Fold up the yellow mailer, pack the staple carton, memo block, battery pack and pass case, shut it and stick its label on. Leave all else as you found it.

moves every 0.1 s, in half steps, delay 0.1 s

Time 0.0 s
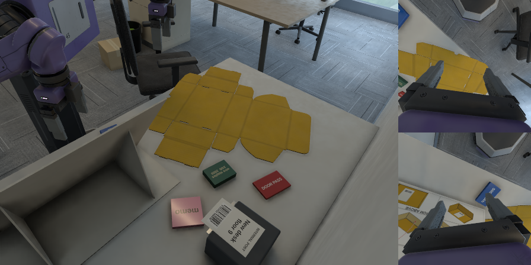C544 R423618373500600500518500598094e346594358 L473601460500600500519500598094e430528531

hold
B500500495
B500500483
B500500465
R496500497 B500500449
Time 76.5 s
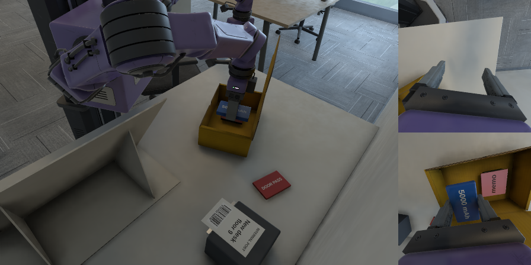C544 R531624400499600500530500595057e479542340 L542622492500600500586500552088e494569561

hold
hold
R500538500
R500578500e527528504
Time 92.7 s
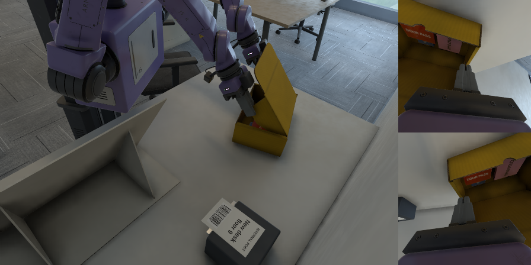C544 R544621394556579477546494589002e457516391 L564620442557579476531506595002e499521508

hold
L498504501
hold
L498504501499500503524
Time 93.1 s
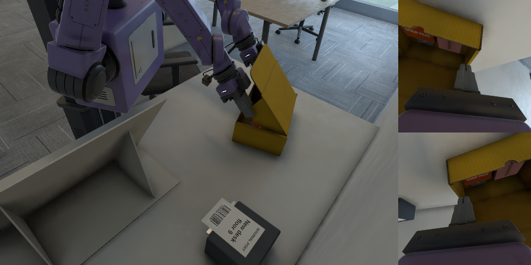C544 R543622395558578476546493589002e457517393 L564621442559577475531507595002e498521506

hold
hold
hold
R500500500499498498500 L498498501
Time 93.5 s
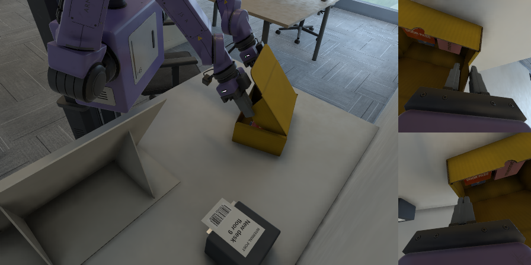C544 R543622395558578476546493588002e457517392 L563622442558578475531507595026e498521506

L482490505
L465480510e475490529
L458474518e476496552
L467478532e487512577
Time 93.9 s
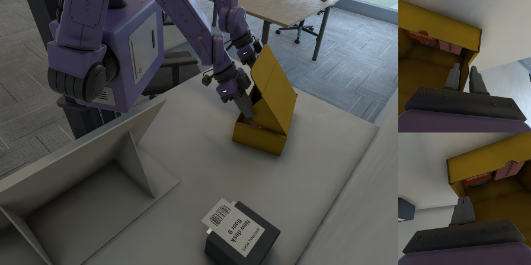C544 R543622394558578476545493589002e457517393 L561620443558578475531507595026e496520508

L500482566504500507500e503544623
L530486597504500516500e517586666
L541484596494498535500e527622676
L533482569478498553500e527626642
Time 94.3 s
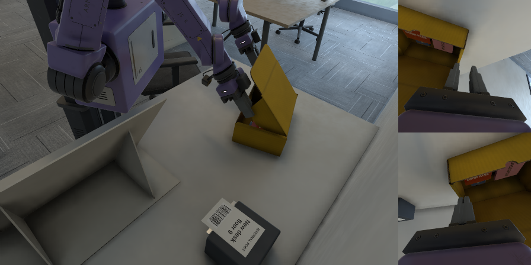C544 R543622394558578476545493589002e457517393 L560616455554581476531508595026e495526527

L516478530462496568500e527614597
L503476501450496580500e531596558
L496472484441494584500e538582532
L496468480439494585500
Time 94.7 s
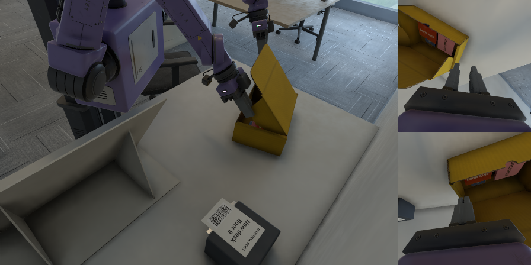C544 R543622395558578476545493589002e457517393 L563613461526589461522534592026e500546547

L498462476437492584500
L500458475437492584500
L501454472437492584500
L502452474438494586500
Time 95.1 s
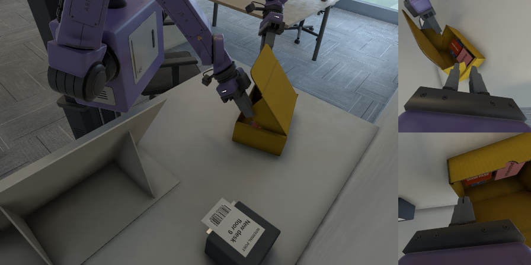C544 R543622395558578476545494589002e457517393 L562607457486572432491568573026e507556549

L503452476438494586500
L505452475438492583500
L500456462446492573500
L493462445457494560500
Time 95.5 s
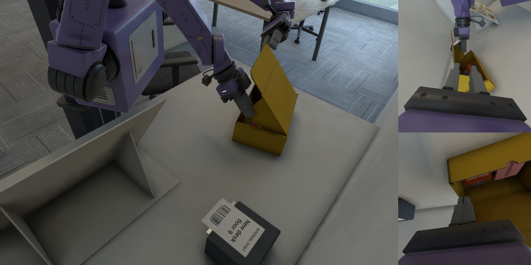C544 R543622395558578476545493589002e457517393 L562599453463529412451575545026e514564546

L484474436473496538500
L479488436485498519500
L480496451
L486500466
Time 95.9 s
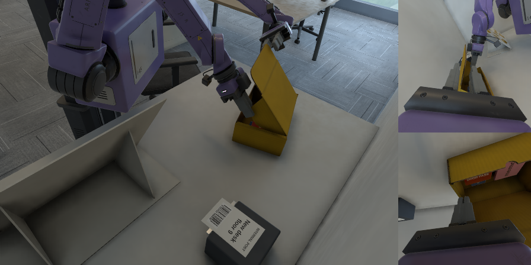C544 R543622395558578476545494589002e457517393 L560594443461501408431566529026e518568543

L492500481
hold
hold
hold
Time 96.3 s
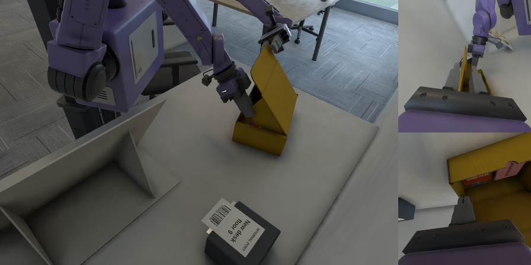C544 R543622395558578476545494589002e457517393 L558594438461500408431566529026e519568542

R501500502502500499540 L500500500500500500474
R501500502502500499540
R500498500500500500540
R500498500500500500538
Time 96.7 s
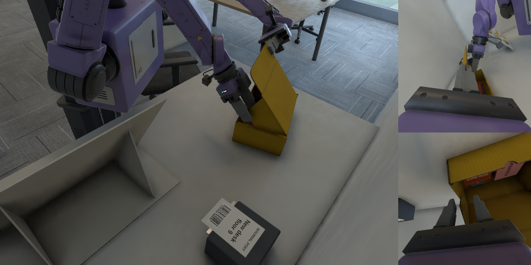C544 R543622395558578476545493589042e457517393 L558593438461500408431566529002e519568542

hold
hold
R498498501e499500494
R483490507500502500500e494492467
R465480512e488486440
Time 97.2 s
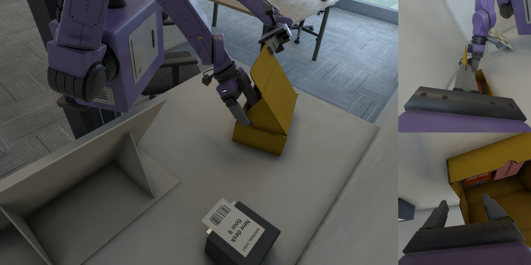C544 R543622395558578476545493589080e457517393 L558594438461500408431567529002e519568541

R455476509e482484425
R452478496e482488416
R449482457503502505500e481496374
R450486416506500511500e476514317
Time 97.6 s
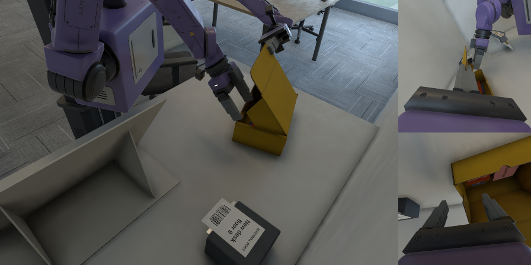C544 R537618396558578476546493588080e454514382 L558594438461500408431567529002e519568541

R466492391512490514500e473548266
R495500391519478510500e469596242 L499502498498500496500
R549508423530458502500e484642256 L493512504487500471500
R593514454540442494500e500664302 L487526509474502439500
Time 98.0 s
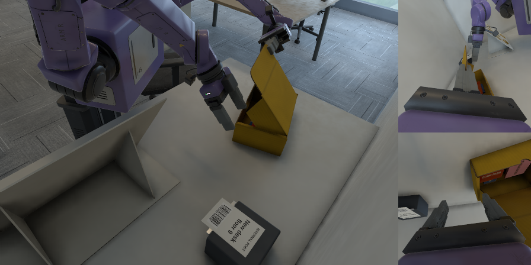C544 R531616381554583484542490590080e450520346 L558594438461500408432567529002e519568542

R619514476543436488500e515658360 L480542513461502412500
R623510483544436485500e528646405 L476554515456502399500
R596506484533452485500e528612442 L480548513462502414500
R557500487521472489500 L488528507476500447500
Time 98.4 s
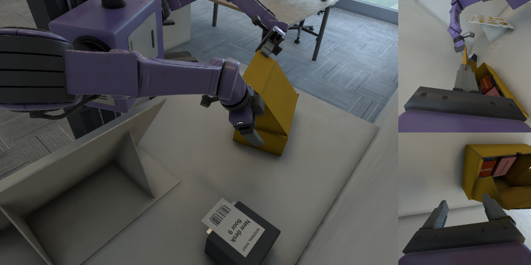C544 R548618375555580524507466594080e452547317 L555600440461500408467593515002e518573544

hold
R505496502
L498498501
hold
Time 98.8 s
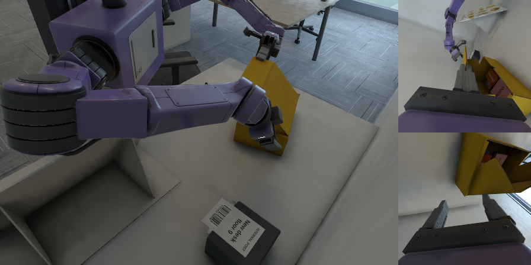C544 R555618373555574538494458590080e453556313 L553603441460500408489599505002e517575545

Re501478511
Re504448528
Re505426543
R498498501e507420551
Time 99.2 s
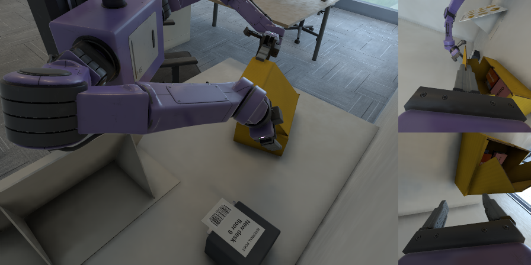C544 R555618374555574539494457590080e454553315 L553603441460500408489599505002e517575545

Re508428553
Re510436552
Re511446549
Re510454547
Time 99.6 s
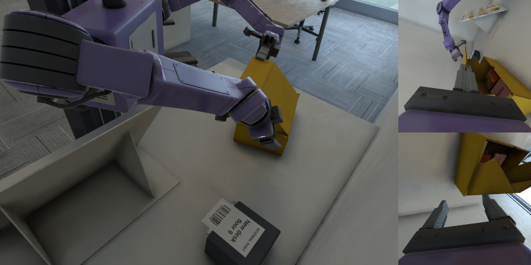C544 R555618374555574539494457590080e455540323 L553603441460500408489599505002e517575546

Re509460543
Re509466541
Re510468540
Re509472541
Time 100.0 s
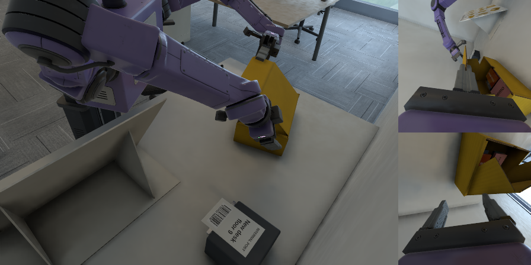C544 R555618374555574538494457590080e457533331 L553603441460500408489599505002e517575546

Re509474541
R500500500e510476540
Re511474542
Re511474546
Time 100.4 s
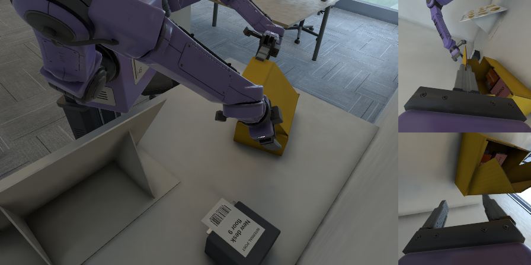C544 R555618374555574538494457590080e458528338 L553603441460500408489599505002e517575546

R500500500e512476551
Re513476557
Re512480552
hold
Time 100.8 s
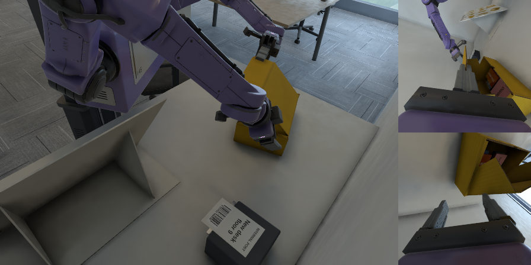C544 R555618374555574538494457590080e460524346 L553603441460500408489599505002e517575546

hold
hold
hold
R540504519518474495500 L495526503480500454500
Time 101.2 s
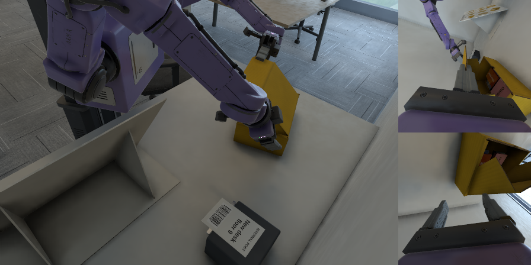C544 R555618374555574538494457590080e461522350 L553603441460500408489599505002e517575546

R577510538535448488500 L491552505460500410500
R595520567548428483500 L496570502447500377500
R582528585548430483500 L504568498448500383500
R549528590536450487500e589608479 L498538501475500441500
